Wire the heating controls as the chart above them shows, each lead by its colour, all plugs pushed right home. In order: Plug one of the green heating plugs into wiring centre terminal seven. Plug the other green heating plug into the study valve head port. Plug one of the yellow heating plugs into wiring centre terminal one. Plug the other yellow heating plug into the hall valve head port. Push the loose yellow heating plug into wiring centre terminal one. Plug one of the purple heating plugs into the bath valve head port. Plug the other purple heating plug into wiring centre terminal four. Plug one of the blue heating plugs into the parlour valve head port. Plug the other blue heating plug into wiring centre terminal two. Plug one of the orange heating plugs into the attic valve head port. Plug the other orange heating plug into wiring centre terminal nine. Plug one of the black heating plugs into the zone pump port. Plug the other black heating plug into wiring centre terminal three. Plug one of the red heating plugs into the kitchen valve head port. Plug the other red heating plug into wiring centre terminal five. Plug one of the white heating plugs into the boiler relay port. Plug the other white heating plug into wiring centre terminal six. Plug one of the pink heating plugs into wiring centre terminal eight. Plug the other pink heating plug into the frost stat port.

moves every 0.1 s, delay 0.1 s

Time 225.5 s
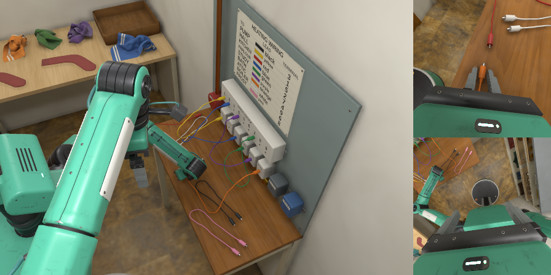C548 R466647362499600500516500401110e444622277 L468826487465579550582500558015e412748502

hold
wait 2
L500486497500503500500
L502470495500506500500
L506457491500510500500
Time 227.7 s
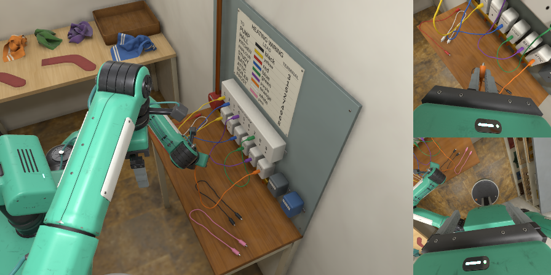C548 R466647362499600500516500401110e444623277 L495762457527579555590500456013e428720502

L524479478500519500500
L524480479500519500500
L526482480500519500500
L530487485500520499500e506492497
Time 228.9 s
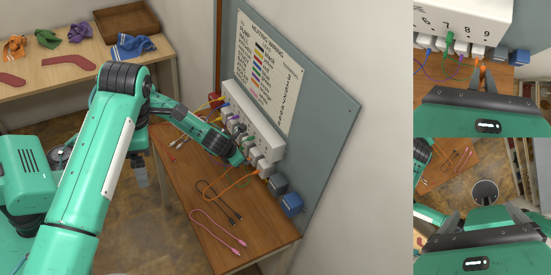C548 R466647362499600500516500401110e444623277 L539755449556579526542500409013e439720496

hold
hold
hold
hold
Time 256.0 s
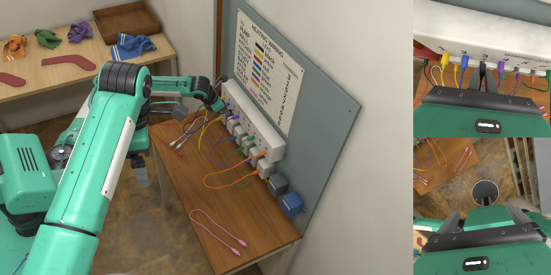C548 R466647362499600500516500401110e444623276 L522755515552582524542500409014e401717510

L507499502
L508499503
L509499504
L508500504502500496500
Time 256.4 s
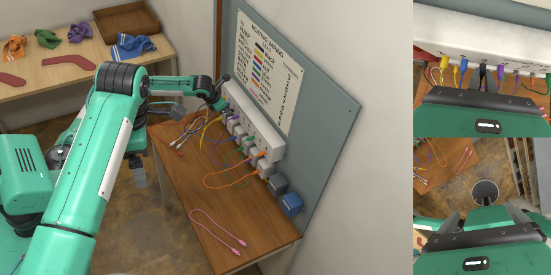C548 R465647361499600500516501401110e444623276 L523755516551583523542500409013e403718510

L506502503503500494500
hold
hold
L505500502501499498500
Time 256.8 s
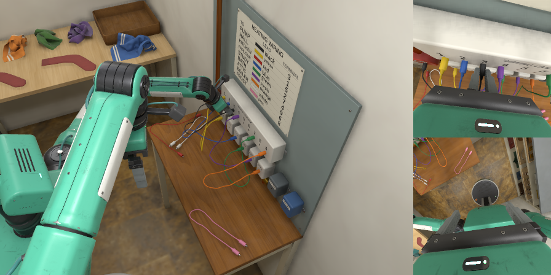C548 R465647361499600500516500401110e445623277 L524755516554580525541500409013e402718510

hold
hold
L501500500500500501500
L497499499499500503500
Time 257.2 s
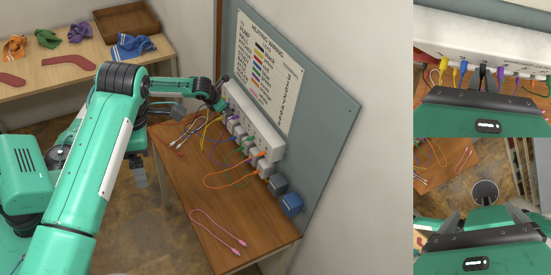C548 R466647362499600500516500401110e445623277 L524755516554581525542500409013e403718510

L497499498499500503500
hold
hold
hold
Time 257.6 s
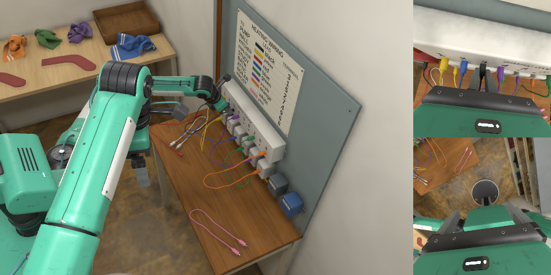C548 R466647362499600500516500401110e444623276 L524755516552582524542501409013e403718510

hold
hold
L498499499
L499499499499500500517
hold
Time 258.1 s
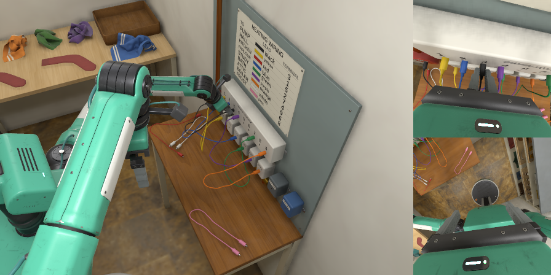C548 R466647362499600500516500401110e444623276 L524755516552582524542500409017e403718510

L499499499
hold
L500499499
hold
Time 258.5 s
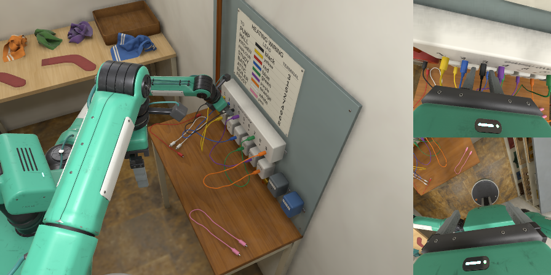C548 R466647362499600500516500401110e444623276 L524755517552582524542500409030e403718510

hold
hold
L486491493
L472484488501501500500
L460481487501505499500
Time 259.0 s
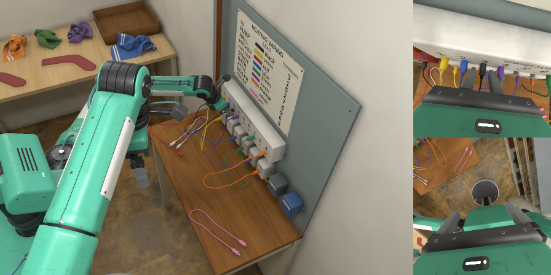C548 R466647362499600500516500401110e444623276 L522754516552582524542500409030e401718510

L454483488501509499500
L449485490501511498500
L448488490500513498500
L448490491500514498500
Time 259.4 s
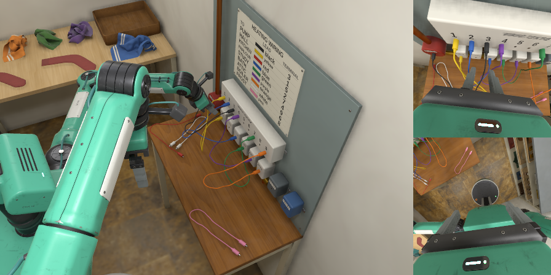C548 R466647362499600500516500401110e444623276 L502747511557580519530501405030e376714511

L448493492500515498500e442494490
L447500495500516498500e442498486
L448509498500517499500
L453520502500517499500
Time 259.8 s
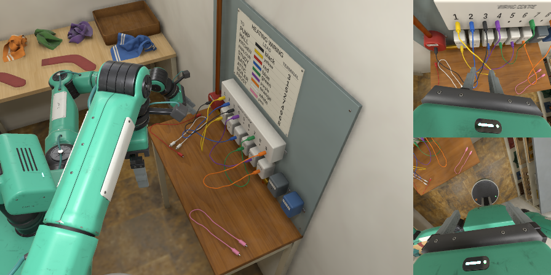C548 R466647362499600500516500401110e444623276 L483745508561579508512501401030e357713507

L456528505500518500500
L460532507500517500500
L463535508500516500500
L464536508500516500500e481506489
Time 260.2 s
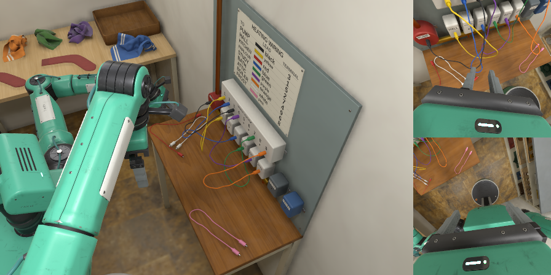C548 R466647362499600500516500401110e445623276 L463758511562578491485501401030e337712498

L465538509500516501500e485511492
L471540509500516500500
L478544508500516500500
L487548508500515500500
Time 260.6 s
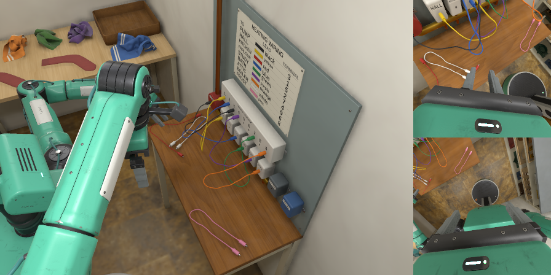C548 R466647362499600500516500401110e445623276 L450775515558578477463501407030e333716496

L496550507501514501500
L505550506501512501500
L511548505501510500500
L517546502501508500500
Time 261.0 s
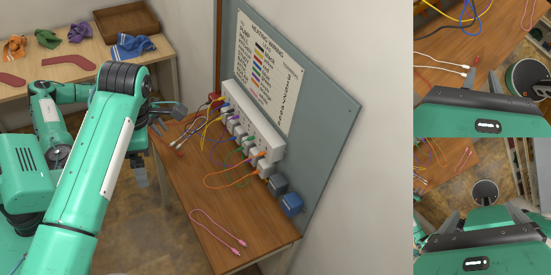C548 R466647362499600500516500401110e445623276 L450797519552579467446501416030e345718502

L521541500501507500500
L524534497
L522525496501502500500
L513514496
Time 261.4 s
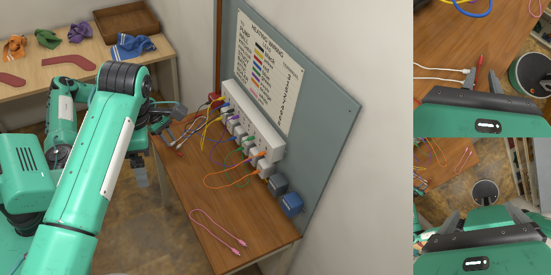C548 R466647362499600500516500401110e445623276 L458812519549579463439501421030e358719507

hold
L499499498500500500500
hold
L499498499
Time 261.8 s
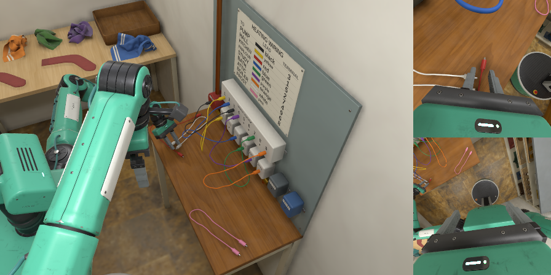C548 R466647362499600500516500401110e444623276 L461816518549579463438501421030e365718509

hold
L500500498500500500497
L505506493500502500500
L510512489500505500500
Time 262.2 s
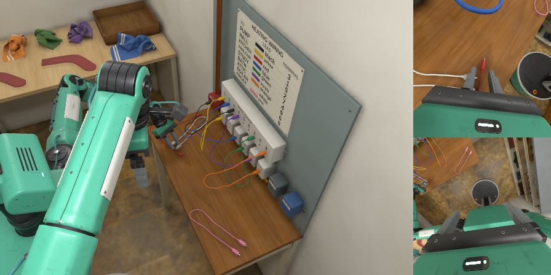C548 R466647362499600500516500401110e445623276 L461816518549579463438501422027e366718509

L511515489500505500500
L508516491500503500500
L504514494
L501512496500501500500
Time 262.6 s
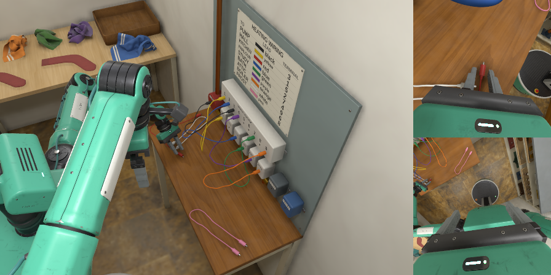C548 R466647362499600500516500401110e445623276 L466823514546579459433501425027e376718511

L500506498e509503501
L500501498e504502500
Le502501500
L500501498500500500473
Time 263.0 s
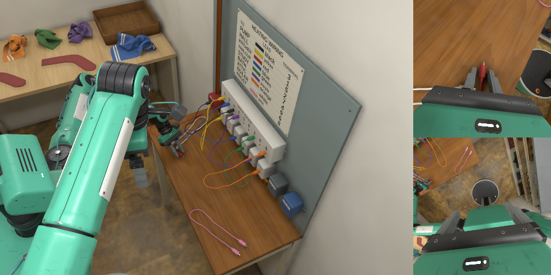C548 R466647362499600500516500401110e444623276 L466826514546579459433501426027e377719511

hold
hold
hold
hold
hold
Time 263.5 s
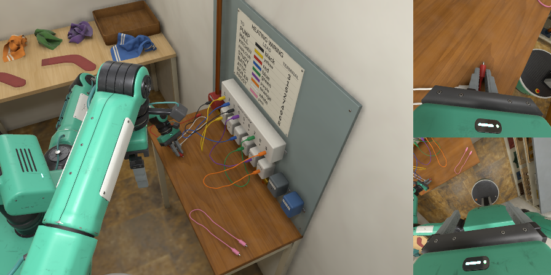C548 R466647362499600500516500401110e445623277 L466826514546579459433500426013e378719511

L497487493500496500500
L493474488500491500500
L491467485501487500500
L491468482500484500500e458496491
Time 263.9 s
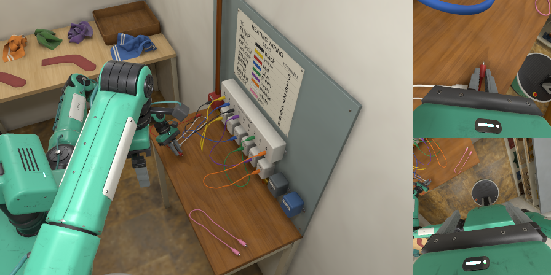C548 R466647362499600500516500401110e444623277 L464818510550579465442501419013e364719509

L493474481500482500500e468492492
L496479482500481500500
L498482483500481500500
L497481483500481500500
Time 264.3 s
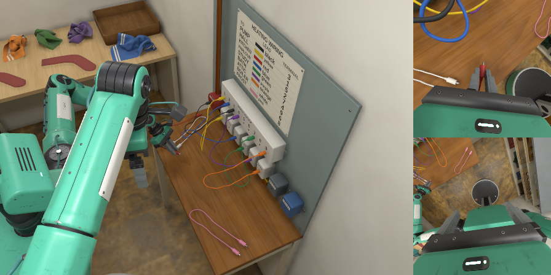C548 R466647362499600500516500401110e445622276 L462809503558579479465501406013e353715506

L496481483500481500500
L497481484500481499500
L501480486499482499500
L503479489499482500500
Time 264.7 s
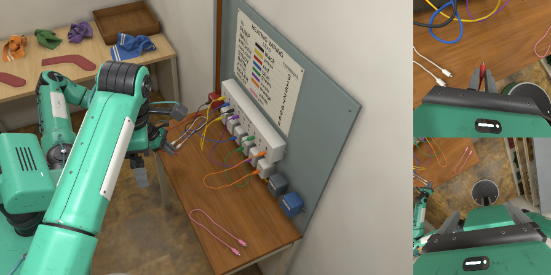C548 R466647362499600500516500401110e445622276 L461801496562579494491500400013e348710504

L507477493500481500500
L509477497501480500500
L510476499500480499500
L511476499500480499500
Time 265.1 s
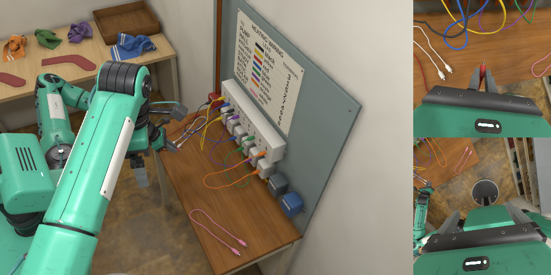C548 R466647362499600500516500401110e445622276 L465792495561579511518500402013e347713503

L517477502500482500500
L524477505500483500500
L533484512500488500500
L540492517501494500500
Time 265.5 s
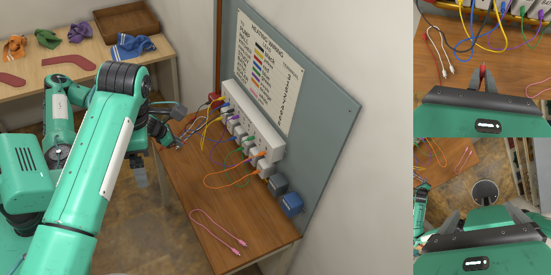C548 R466647362499600500516500401110e445622276 L475783497557579524540499408013e357715507

L544497520501498500500
L543498520
L542500520500500499500
L540503520
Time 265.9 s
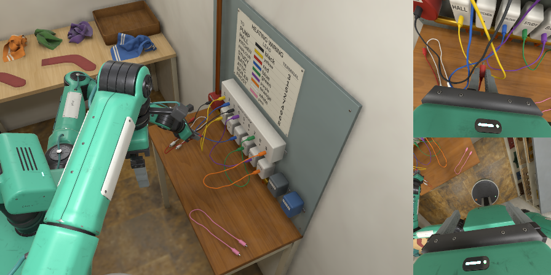C548 R466647362499600500516500401110e445622276 L491783505556579526542500409013e371716510

L538508521
L535512521
L531513520
L526512518
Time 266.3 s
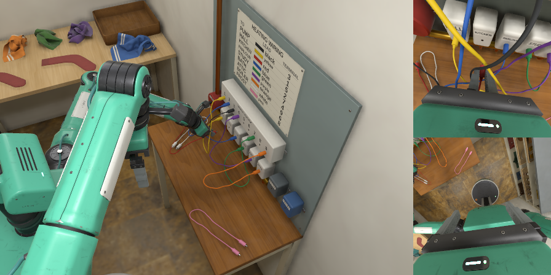C548 R466647362499600500516500401110e444622276 L509788516556578526542499409013e390717511

L515507510
L505502503
hold
hold
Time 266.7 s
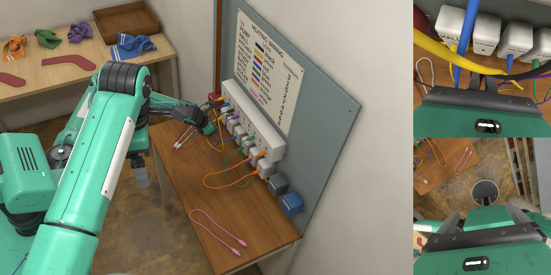C548 R466647362499600500516500401110e444622276 L513791519557578526542500409013e394718511

hold
hold
L504498503499500502500
L509496507498500504500
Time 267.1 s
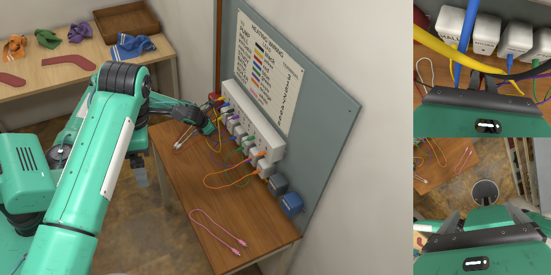C548 R466647362499600500516500401110e444622276 L513791519556579525542500409013e395718511

L512496508499500504500
L511496507499500503500
L509497505
L507497503
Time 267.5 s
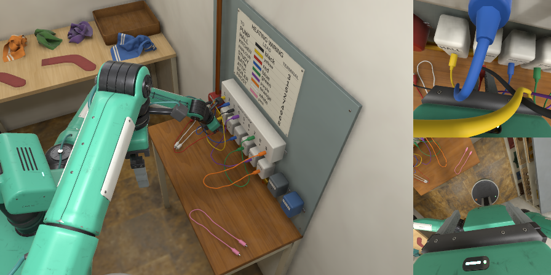C548 R466647362499600500516500401110e444622276 L518790523552582524542500409013e400718510

L507498502
L507498503
L509499504
L510499504501500499500
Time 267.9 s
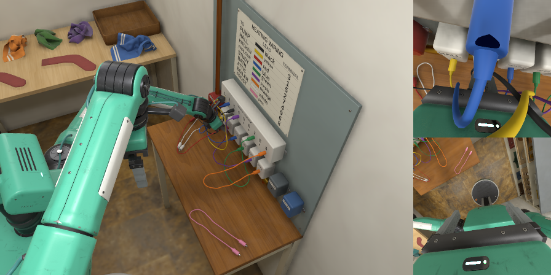C548 R465647361499600500516501401110e444622276 L520790524552582523542500409013e403718510

L509501504502500496500
L506502503503500494500
hold
hold
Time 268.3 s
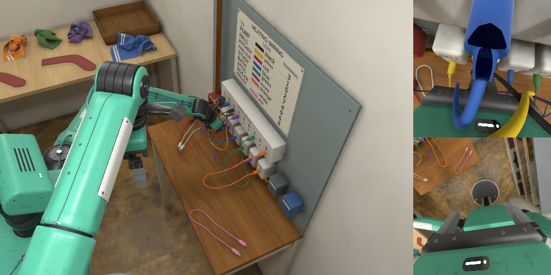C548 R465647361499600500516501401110e445622277 L521790524555579525542500409013e403719510

hold
L501500500500500501500
L498499499499500503500e504496500
L498499498499500503500
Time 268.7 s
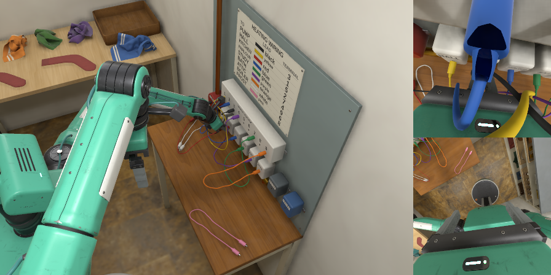C548 R466647362499600500516500401110e445622277 L521790524554580525542500409013e403719510

L498499498
hold
hold
hold
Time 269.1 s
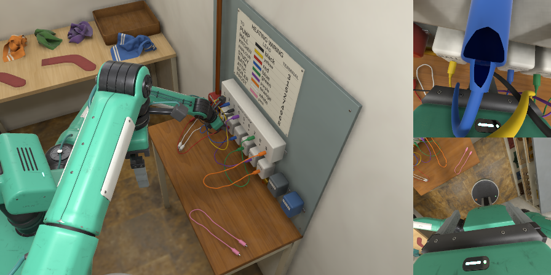C548 R466647362499600500516500401110e444622276 L521790524553581524542500409013e403718510

hold
L499499499
L500499499499500501517
hold
hold
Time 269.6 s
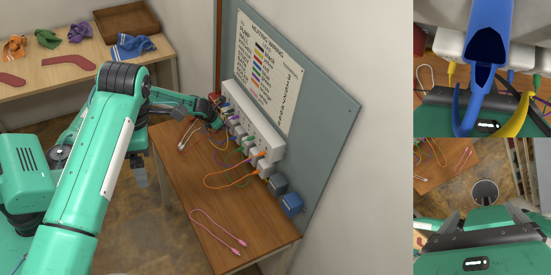C548 R466647362499600500516500401110e444622276 L521790524553582524542499409030e403718510

hold
hold
hold
L487491493
L473484486501500500500
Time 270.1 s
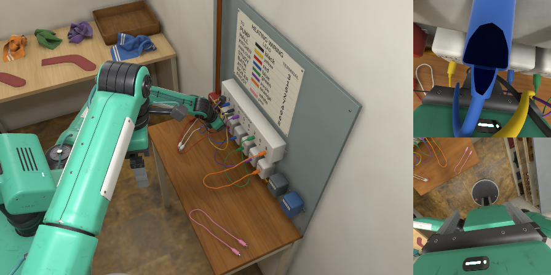C548 R466647362499600500516500401110e444622276 L520789523552582524542500409030e402717510

L461481480501500498500
L456483476501500497500
L454486474501500497500
L452488473501500498500
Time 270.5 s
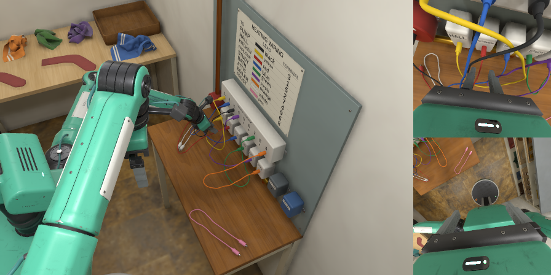C548 R466647362499600500516500401110e444622276 L503782514555579525542500409030e383716511

L450492474501500499500
L449494476500500499500e452501492
Re500503504 L448495477e450504490
L447496478e450502487
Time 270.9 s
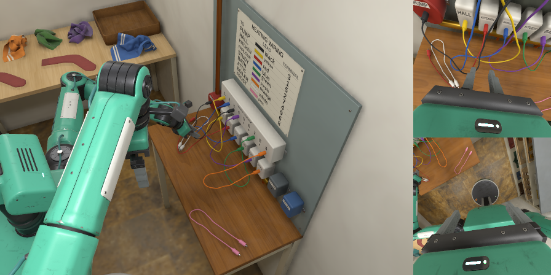C548 R466647362499600500516500401110e444623277 L482780505557578526542500409030e362716508

L446499485500499500500e449499483
L447503495500498500500e449499480
L454508513500496500500e456498480
L462513530500494501500e467498482
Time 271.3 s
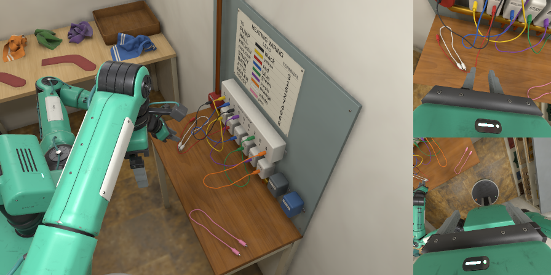C548 R466647362499600500516500401110e444623277 L463780502556578527544500410030e346716503

L470515541500493501500e477497488
L474516544499492500500e484498491
L477517545500492500500e490499495
L479517545500492500500e496499498
